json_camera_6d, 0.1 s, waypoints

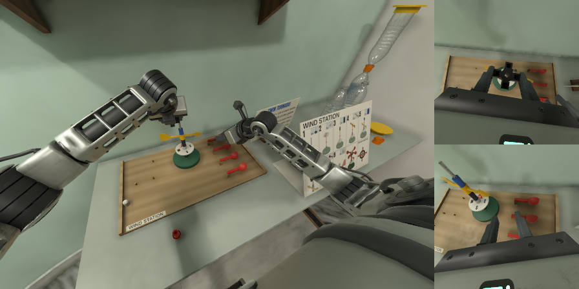R 21 -37 593, -54 10 83, 71 -48 52, 35. L -165 -93 522, -17 14 97, 96 -19 20, 52. Base. Head -26 43. Camera 548, 0 -73 -68
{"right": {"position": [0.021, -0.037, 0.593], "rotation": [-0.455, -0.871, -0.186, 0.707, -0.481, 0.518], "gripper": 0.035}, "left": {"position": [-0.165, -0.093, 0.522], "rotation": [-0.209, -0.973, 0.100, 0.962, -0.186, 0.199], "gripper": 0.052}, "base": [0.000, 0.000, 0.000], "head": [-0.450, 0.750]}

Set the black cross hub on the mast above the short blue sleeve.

{"right": {"position": [0.021, -0.037, 0.593], "rotation": [-0.450, -0.874, -0.185, 0.713, -0.476, 0.515], "gripper": 0.035}, "left": {"position": [-0.163, -0.095, 0.525], "rotation": [-0.209, -0.973, 0.101, 0.962, -0.186, 0.199], "gripper": 0.042}, "base": [0.000, 0.000, 0.000], "head": [-0.450, 0.750]}
